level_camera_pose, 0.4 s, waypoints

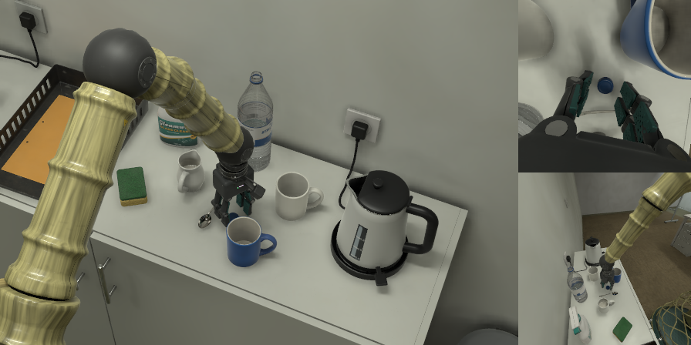R -22 1512 1119, 0 100 -1, -82 -1 -57, 49. Camera 1553, 2 77 63, 100 -3 0
R494878530500600499418499443049

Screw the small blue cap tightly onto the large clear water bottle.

R494879530500600500419500442049
